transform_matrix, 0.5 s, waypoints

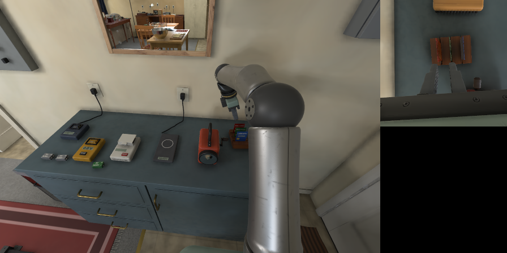R 633 3 975, 3 -37 -93, -99 -10 1, 18. Base. Head 6 41. Camera 16 159 1428, 75 8 -66, 11 -99 0
matrix: 0.099 -0.995 0.033 0.633 -0.924 -0.104 -0.369 0.003 0.371 0.006 -0.929 0.975; gripper: 0.018
base: 0.000 0.000 0.000
head: 0.106 0.721

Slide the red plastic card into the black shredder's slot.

matrix: 0.095 -0.995 0.039 0.647 -0.927 -0.103 -0.360 -0.036 0.362 -0.002 -0.932 0.940
